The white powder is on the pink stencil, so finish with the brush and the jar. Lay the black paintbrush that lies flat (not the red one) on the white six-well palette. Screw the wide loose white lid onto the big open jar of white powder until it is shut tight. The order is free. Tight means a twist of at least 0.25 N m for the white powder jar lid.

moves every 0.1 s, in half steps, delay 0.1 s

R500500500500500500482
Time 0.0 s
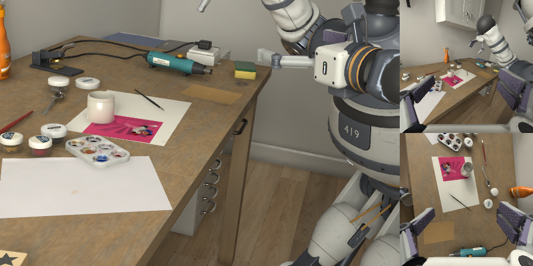C522 R493552597461590481412469536120e527513543 L544548474450507586586491551120e637552407

R496514499502498499500
R487536499504494499460
R479562499511482495460
R475580500522466488460e469540486
R475590500529450484460e464550483
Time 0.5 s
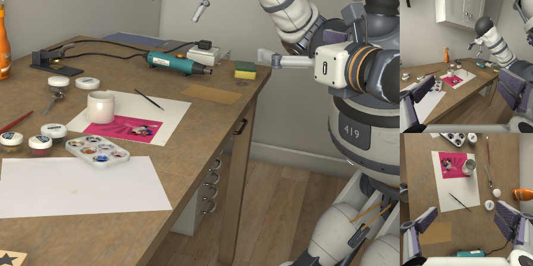C522 R490560597464592482409470527103e525515542 L544548474450507586586491551120e637552407

R477592500532442481460
R481592499530440480460
R483594498527440478460
R484598500523440477460e471558485
R484604500519444478460e470564487
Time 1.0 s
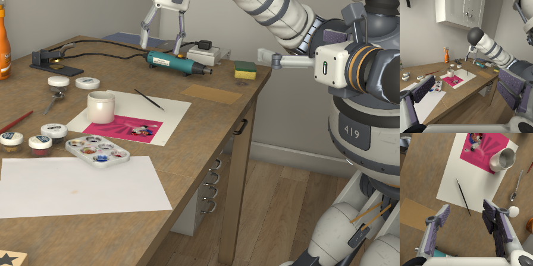C522 R485583597487599493404486475058e518527538 L544548474450507586586491551120e638552407

R488602501514456482474e473562491
R492592500509472487500e481552491
R496574499505486495500e486544493
R498556499
R498536501
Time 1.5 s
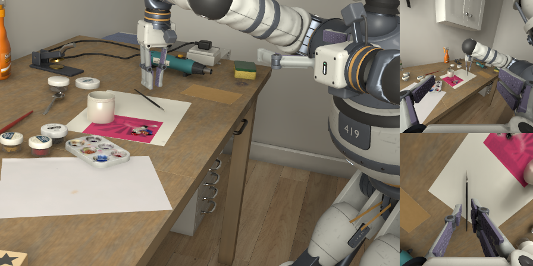C522 R483604597500600500414500449020e512540536 L544548474450507586586491551120e638552407

R498516501
R500504500500500500500
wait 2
R500502500
R500512500
R502524499500498500500
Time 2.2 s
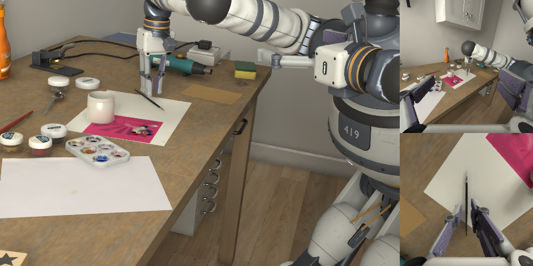C522 R483608597500600500414500449020e511543536 L544548474450507586586491551120e637552407

R500530500
R500526500
R500518500
R500514500500500500480
hold
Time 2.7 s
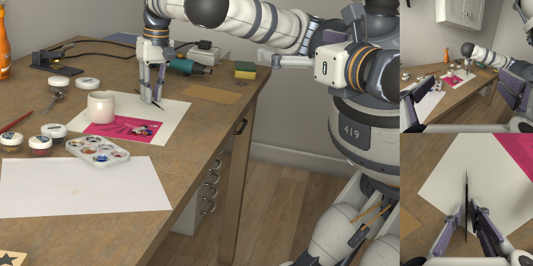C522 R483614597500600500415500448020e510545536 L544548474450507586586491551120e637552407

hold
hold
hold
hold
hold
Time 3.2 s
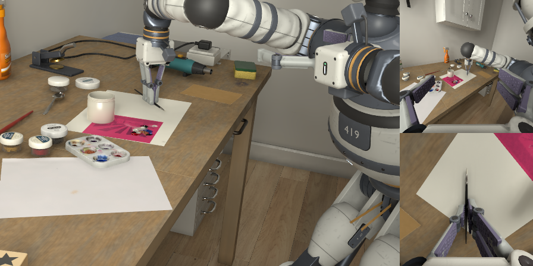C522 R483614597500600500415500448006e510545536 L544548474450507586586491551120e637552407

hold
hold
hold
R502506499
Re505470509
Re508444521
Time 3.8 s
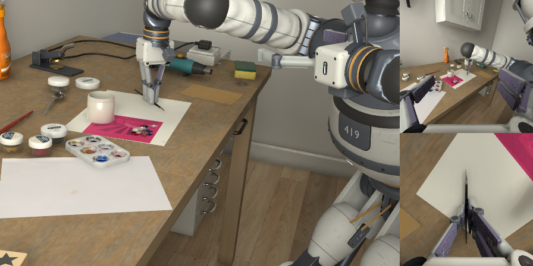C522 R483614597500600500415500448005e510545536 L544548474450507586586491551120e637552407

Re512426530
Re514428536
R498500499e515436533
R488484493e513458519
R474464480501500504500
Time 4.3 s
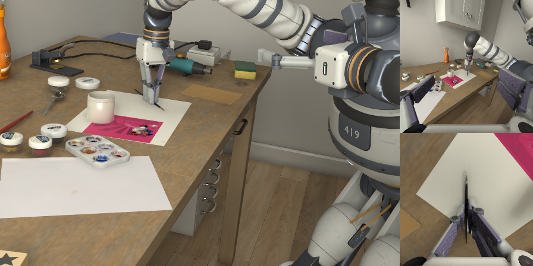C522 R483614597500600500415500448005e513530543 L544548474450507586586491551120e637552407

R457440458501500512500
R449428435502500522500
R444426414501498533500
R448436398498498538500e573480433
R454448384495496535500
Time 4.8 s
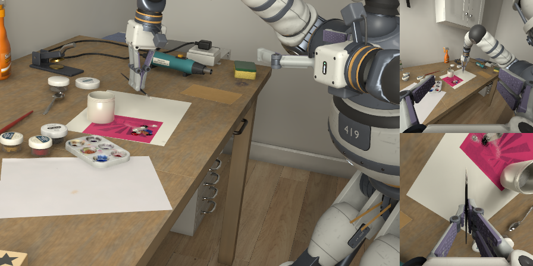C522 R473601585487599501415490448005e522523536 L544548475450507586586491551120e637552407

R461460378493496527500e571472462
R466472373490494515500e561452496
R471480369488494508500e547450514
R476490366488494501500e531466514
R482500364489494497500e517482508
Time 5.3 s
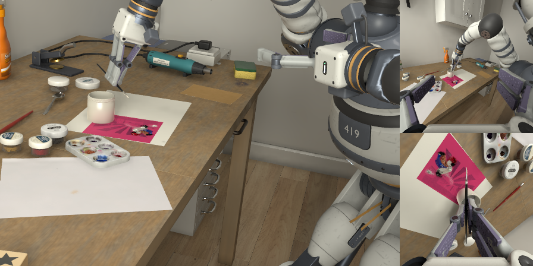C522 R463592556469595496421471446005e538516528 L544548475450507586586491551120e637552407

R488510364489494491500e500500500
R494522369492494486500e486514493
R502538377495494481500e477526490
R508546390497496482500e474532488
R514552413498496486500e478530489
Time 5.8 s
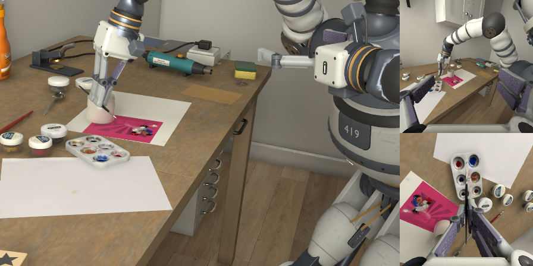C522 R461595525477597489421475444005e538517526 L544548474450507586586491551120e638552407

R518552437499498490500e485522492
R518546460e491512496
R515536477e493506498
R508522490e496502501
hold
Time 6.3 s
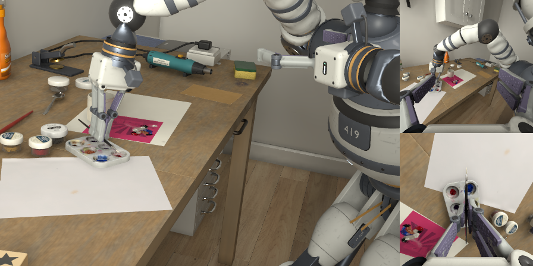C522 R464605511484598489420481443005e535523524 L544548474450507586586491551120e637552407

hold
hold
R501508502
R499514502e491502505
R499518502e488500509
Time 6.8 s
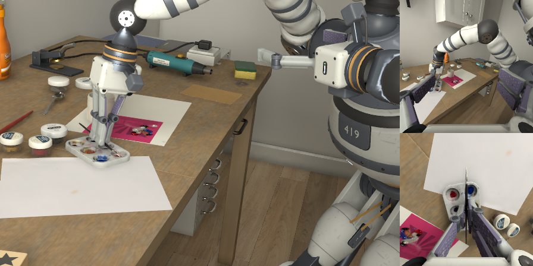C522 R465607510484598489420481443005e535522524 L544548474450507586586491551120e637552407

R499514502e490498509
R501510502e492496508
R502504499500500500510e494494508
R500502500500500500505e493498506
R500500500e499500502
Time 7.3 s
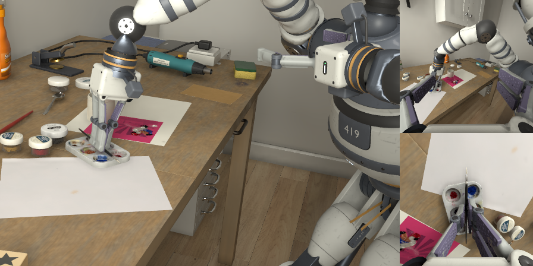C522 R465611510484598489420481443005e532522526 L544548474450507586586491551120e637552407

hold
hold
hold
hold
hold
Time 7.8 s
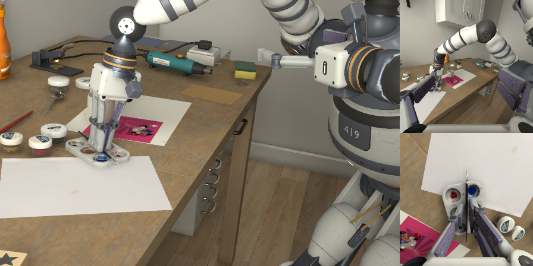C522 R465611510484598489420481443011e532522527 L544548474450507586586491551120e637552407

R499478504e501484512
R496456516501498502500e503466528
R490432546500494508500e506442554
R485428576502486514510e513436565
R479434605505476519500e526452536
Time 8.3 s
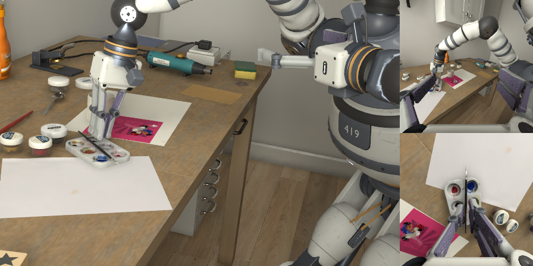C522 R464605512483598489421480443011e533516532 L544548474450507586586491551120e637552407

R477444620510468522531e531480500
R473458630516464521500e518496489
R473468636519462518540e499498504
R471478638524460512535e481494528
R473486638527460509527e470492543
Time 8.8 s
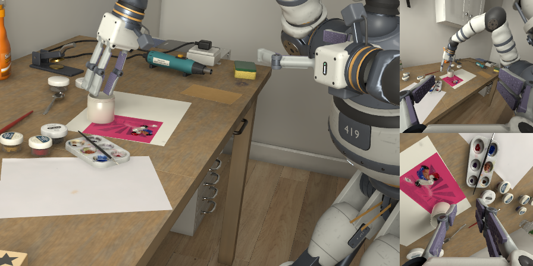C522 R458591542470595490442473423052e537509537 L544548474450507586586491551120e637552407

R471490638529460507500e463494554
R472494640528460505507e457504547
R470502643528460503500e448520537
R470508641527462501500e439536529
R469514639525462500500e433546535
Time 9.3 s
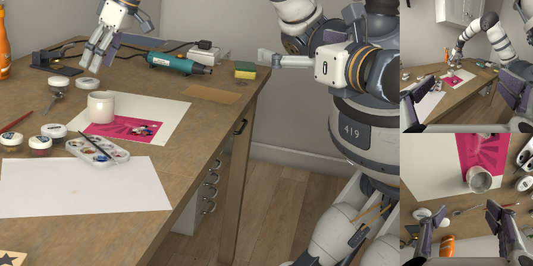C522 R453589572467594498470487406082e528509549 L544548474450507586586491551120e638552407

R469520637520462499500e433542559
R470528633512464499500e440534591
R470536626506468498500
R473544607501476498500
R475548585498484499500
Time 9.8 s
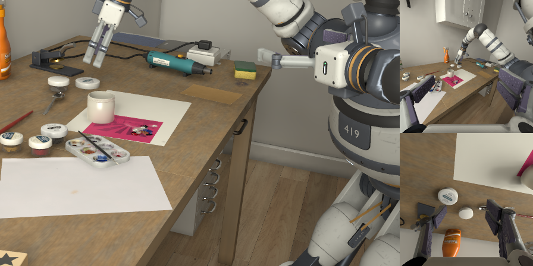C522 R446593604468595501500501400082e513518566 L544548474450507586586491551120e638552407

R480550555498492501500
R484546531
R489530513
hold
hold
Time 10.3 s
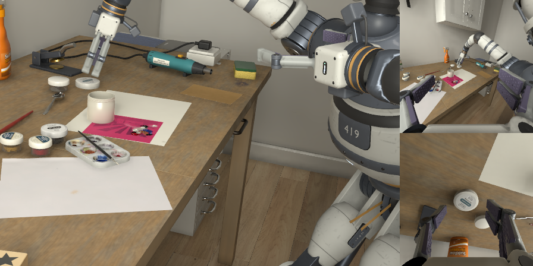C522 R441605620470595497511500401082e507527581 L544548474450507586586491551120e637552407

R500500500
hold
R498508499
R491524498
R487536499
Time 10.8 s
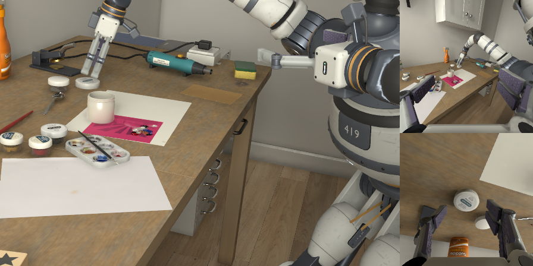C522 R440606619469595497510500401082e507527581 L544548474450507586586491551120e637552407

R487536499
R492528500
R494518500
R498512499
hold
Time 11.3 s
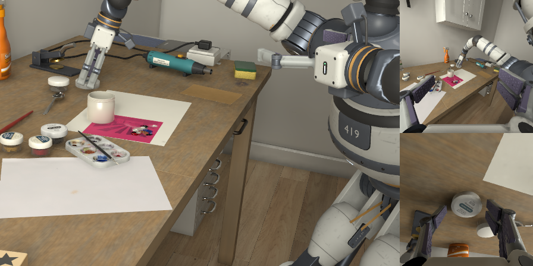C522 R438612619469595497510500401082e505532582 L544548474450507586586491551120e638552407

hold
hold
R500500500500500500475
hold
hold
hold
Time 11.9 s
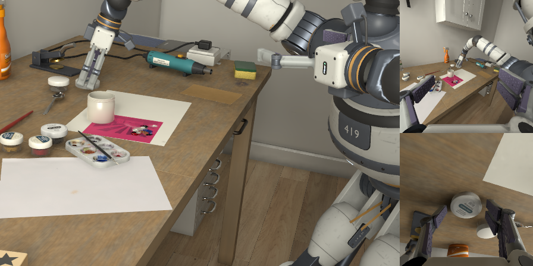C522 R438613619469595497510500401075e504532582 L544548474450507586586491551120e637552407

hold
hold
hold
R500500500500500500492
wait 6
R501480496
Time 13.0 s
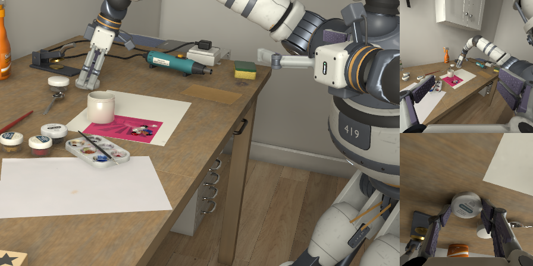C522 R438613619469595497510500401063e504532582 L544548474450507586586491551120e637552407

R503460489e508480483
R511436466499500502500e520458459
R521426438499498504500e532440444
R530426411500498506500e546428425
R536434397500498506500e548442402
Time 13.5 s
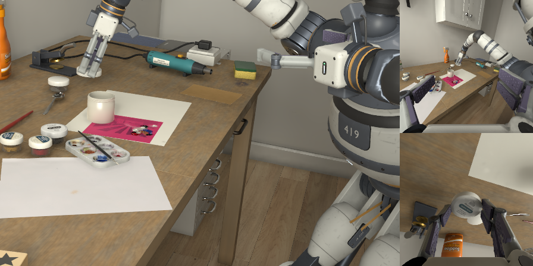C522 R441601611466594497511500401063e508524576 L544548475450507586586491551120e637552407

R538448388498498507500e546468378
R539458382498498509500e551480376
R539468377496498509500e563480390
R541476377497498511500e573478404
R542488381498496509500e573486416
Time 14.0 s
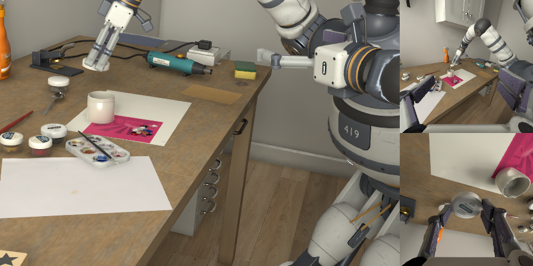C522 R450589584458591496511501401063e521514549 L544548474450507586586491551120e637552407

R538500388498496509500e569496425
R532512404
R527522424499498502500
R517528448
R510530468
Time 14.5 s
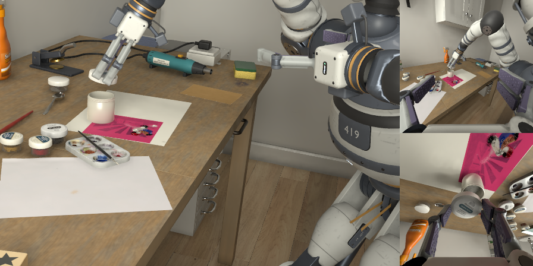C522 R458591561453588495513501401063e536514532 L544548474450507586586491551120e637552407

R505522486498500501500
hold
hold
hold
hold
R499508502
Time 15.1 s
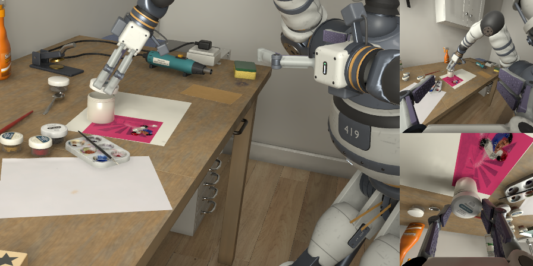C522 R459594559453588494513500401063e537515530 L544548474450507586586491551120e637552407

R499514502502500499500
R498518501
R498514501
R498508499
R496504499
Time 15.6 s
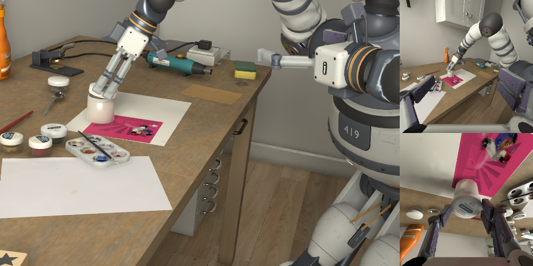C522 R458597559453588495513501401063e536515530 L544548474450507586586491551120e637552407

R494500500
R494500500499500498500
R492502500499500490500
R491506498501500481500
R491508498504500476500
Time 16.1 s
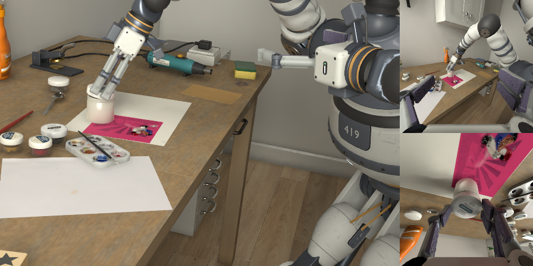C522 R457598559457590494513500401063e534516531 L544548474450507586586491551120e637552407

R494508500504500478500
R496510501503500487500
R498510501500500494500
R500508500
hold
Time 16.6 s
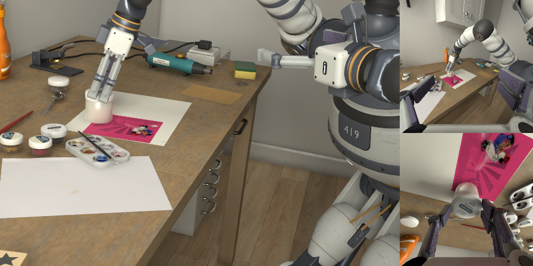C522 R455600559469595496513501401063e529520531 L544548474450507586586491551120e637552407

hold
hold
hold
hold
R500502500499500498519
hold
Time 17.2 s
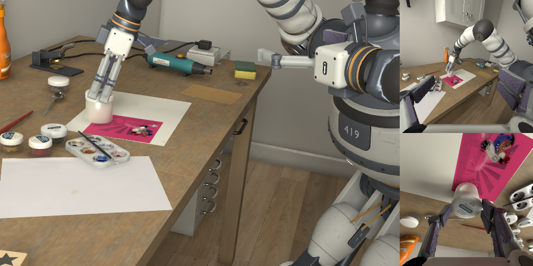C522 R455600559469595496513501401063e529520531 L544548474450507586586491551120e637552407

hold
hold
hold
hold
R500498500502496501500 L499502502
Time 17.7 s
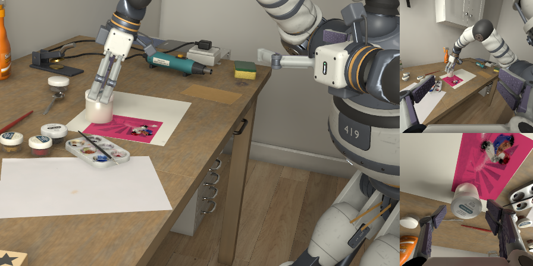C522 R455600559470595496513500401082e528520532 L544548474450507586586491551120e637552407

R500498500508474500500e499502498 L487510514
R499498498518446497500 L473522532500500500497
R498498501525416491500 L454538554498498501500
R498498501529398484500 L442548568498494499492
R498498501527388478500e470502533 L434554576496490499500
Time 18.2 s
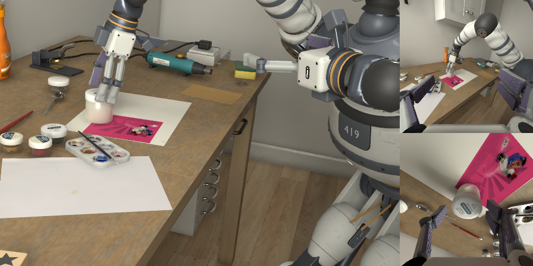C522 R455600559474597497551511415082e528520533 L538553482449508586585491551120e631551406

R498500501524388475500 L432554578496486499486
R499504502518388474500 L430556579494482502500
R499502502512386476500e465508540 L431554581494480502494
R501502502508384483500 L431556581492478502500
R500502500506384490500 L432554578492476502494
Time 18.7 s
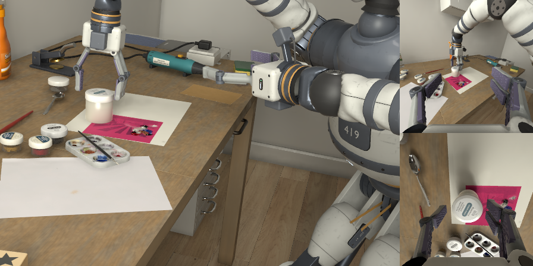C522 R455600559497600499600503494082e520521542 L521566501439511579579494561100e607553407

R500502500501388496500 L432556577495474503500
R500504500499394498500e495488528 L432556577497474503494e388552559
R500504500500406500500 L432558577497476505500
R499502498500420500500 L434558576497480505497
R500500500500450500500 L440560570499484504500
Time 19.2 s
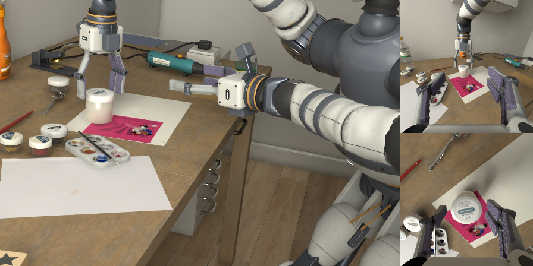C522 R455601559500600500568500573082e517519549 L505579520425512565566498575085e579563420

L445556565499490502500
L456550551499494502500
R500500500500500500500 L465542540
L482528524
L492512510
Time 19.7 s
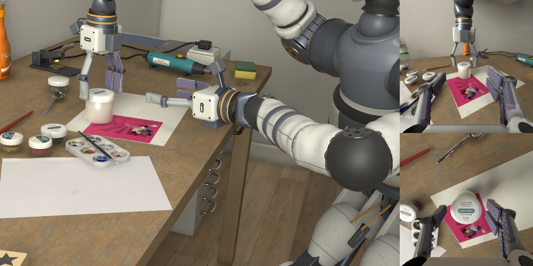C522 R455601559500600500556500583082e517518551 L494591533421510561561500579084e566577435

hold
hold
R501500498
R503500497500500500460
R503500497500500500460
R502500499500500500460
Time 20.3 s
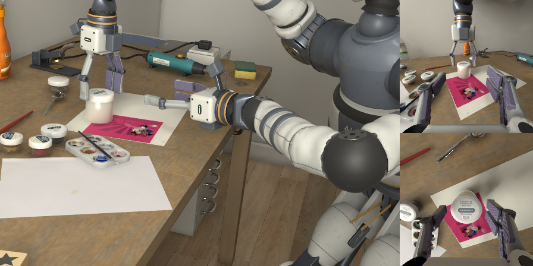C522 R456601559500600500556500583082e517518551 L493592533421511560561500579084e565578437

hold
R500500500500500500460
R500500500500500500490
R500500500500500500490
R500500500500500500490
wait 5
R500504500
R500510500
R500514500500504500500
R500518500500510500500
